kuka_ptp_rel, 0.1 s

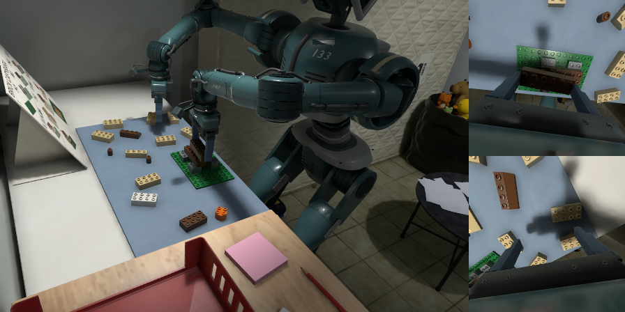R joints 100 79 -115 114 -94 76 -122, 377 -378 77, 0 0 -100, -39 -92 0, 104. L joints 96 -2 -105 93 95 -75 88, 360 -91 93, 0 0 -100, -11 -99 0, 94. Torso joints 340. Base. Camera 795 682 659, -49 -68 -55, -85 52 11

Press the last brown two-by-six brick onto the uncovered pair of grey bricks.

R: PTP_REL {A1 -0.85, A2 0.85, A3 0.01, A4 -2.05, A5 0.21, A6 -0.86, A7 -1.48}
L: PTP_REL {A1 -0.27, A2 -1.17, A3 -0.15, A4 0.64, A5 -0.95, A6 0.56, A7 3.14}
L: GRIP(84.8)
